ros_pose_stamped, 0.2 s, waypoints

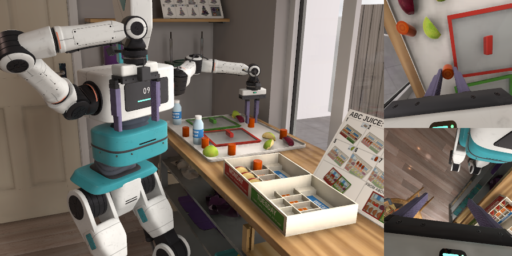R 316 -197 1098, 0 0 -100, 0 100 0, 128. L 118 730 866, 0 1 -100, -54 -84 -1, 34. Base. Camera 1111 -876 1394, -63 72 -29, 75 66 0
right_pose: {position: {x: 0.3156, y: -0.1974, z: 1.0976}, orientation: {x: 0.000, y: -1.000, z: 0.000, w: 0.000}}
right_gripper: {position: 0.1280}
left_pose: {position: {x: 0.1182, y: 0.7301, z: 0.8664}, orientation: {x: -0.960, y: 0.280, z: 0.003, w: 0.005}}
left_gripper: {position: 0.0338}
base: {forward: 0.0000, left: 0.0000, turn_left: 0.000}

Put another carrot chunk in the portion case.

right_pose: {position: {x: 0.3153, y: -0.1975, z: 1.0977}, orientation: {x: 0.000, y: -1.000, z: 0.000, w: 0.000}}
left_pose: {position: {x: 0.1183, y: 0.7283, z: 0.8650}, orientation: {x: -0.960, y: 0.280, z: 0.001, w: 0.002}}
left_gripper: {position: 0.0310}
base: {forward: 0.0000, left: 0.0000, turn_left: 0.001}
